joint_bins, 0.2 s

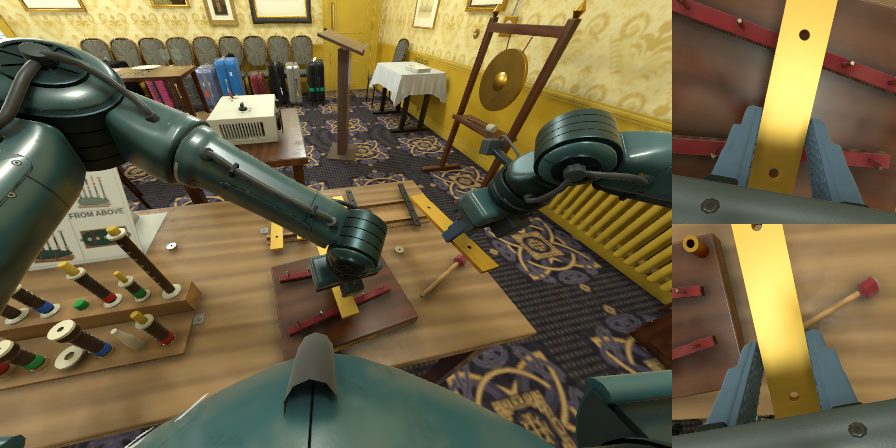R joints 111 74 -101 133 -94 79 -134, 389 -260 201, 33 8 -94, 24 -97 1, 34. L joints 109 1 -114 113 82 -73 127, 365 -31 104, 34 8 -94, 24 -97 0, 34. Torso joints 309. Base. Camera 112 -7 502, 73 -6 -69, -8 -100 0

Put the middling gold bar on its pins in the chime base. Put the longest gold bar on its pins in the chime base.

128 129 128 129 128 128 128 0 128 127 128 128 128 128 128 0 128 128 128 128
